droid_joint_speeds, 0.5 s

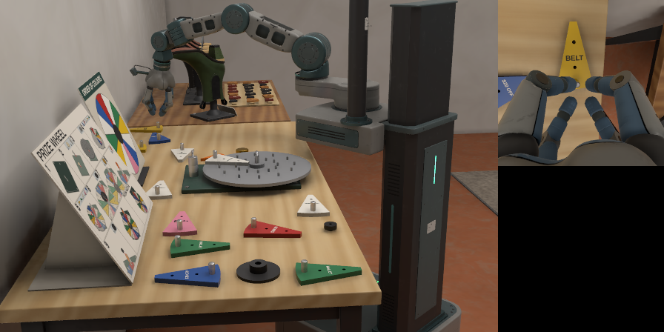R joints -8 -21 59 53 10 55 106, 750 270 78, 24 2 -97, 8 -100 0, 25, tips 0 -22 157, 22 0 157, 0 22 158, -22 0 157. Torso joints 588. Base. Camera -1088 1562 552, 69 -66 -30, -69 -72 -3

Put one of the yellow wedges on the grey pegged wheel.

[-0.01, 0.00, 0.08, 0.01, -0.01, -0.09, 0.03, 0.84, 0.000, 0.000, 0.000, 0.000, 0.000, 0.000, 0.000, 0.000, 0.000, 0.000, 0.000, 0.000, 0.000, 0.000, 0.000, 0.000]
